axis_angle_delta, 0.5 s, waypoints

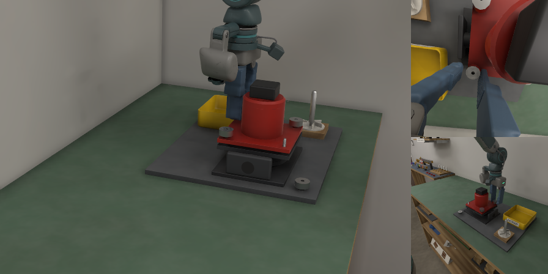R 656 83 90, 0 0 -100, -14 99 0, 35. Camera 40 1086 488, 53 -77 -36, -82 -58 4

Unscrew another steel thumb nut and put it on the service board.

position: 1.1 -1.3 0.0; rotation: 0.00 0.00 -1.00 60.3; gripper: 3.4
